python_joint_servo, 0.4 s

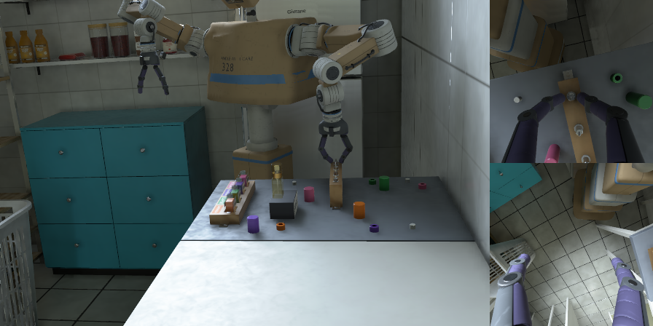R joints 132 42 -105 126 -83 32 82, 308 -268 308, 0 0 -100, 0 100 0, 126, tips 0 -74 146, 0 74 147. L joints 110 78 -133 117 -76 5 55, 193 449 90, -25 -8 -97, -32 95 0, 18, tips 0 17 146, 0 -17 146. Torso joints 564. Base. Camera 1704 1317 581, -74 -61 -27, -62 78 -7
right.servo_j([2.301, 0.729, -1.829, 2.194, -1.451, 0.565, 1.432])
right.gripper.move(0.126)
right.move_thumb(0.000, -0.074, 0.146)
right.move_index(0.000, 0.074, 0.147)
left.servo_j([1.925, 1.368, -2.316, 2.050, -1.325, 0.092, 0.956])
left.gripper.move(0.018)
left.move_thumb(0.000, 0.017, 0.146)
left.move_index(0.000, -0.017, 0.146)
torso.move(0.564)
base.move(0.000, 0.000, 0.000)

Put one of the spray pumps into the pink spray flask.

right.servo_j([2.299, 0.729, -1.830, 2.194, -1.450, 0.564, 1.432])
left.servo_j([1.907, 1.366, -2.316, 2.046, -1.309, 0.082, 0.953])
left.gripper.move(0.004)
left.move_thumb(0.000, 0.009, 0.146)
left.move_index(0.000, -0.011, 0.146)
